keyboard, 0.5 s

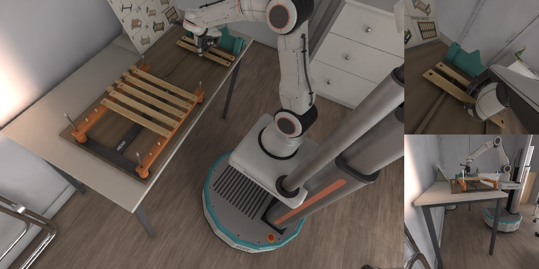R 66 795 1021, 3 100 5, 48 -6 88, 22, tips 22 46 176, 34 89 178, 9 88 178, -14 58 84, -30 58 76. Base. Camera 1617, 7 84 54, 100 -8 0

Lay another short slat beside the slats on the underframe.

> a11 r97 s19 x15 ring -1 2 -4 little -1 2 -3
